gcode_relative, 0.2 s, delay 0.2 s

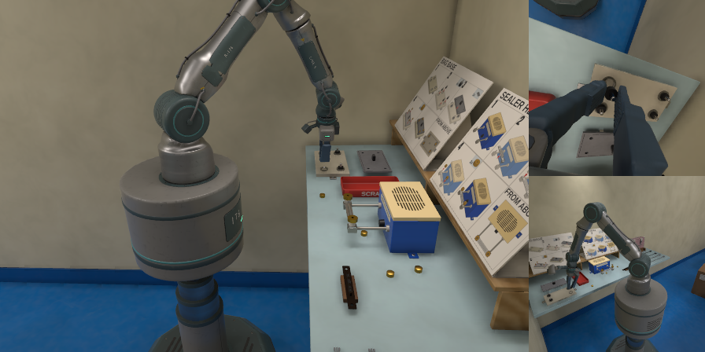R 375 399 69, -6 24 -97, -20 95 25, 18. Base. Camera 527 -956 644, -24 87 -43, 97 25 -5

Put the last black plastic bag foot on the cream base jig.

G91 G1 X0.0 Y0.3 Z-1.0 A0.0 B0.0 C0.0 S13.2
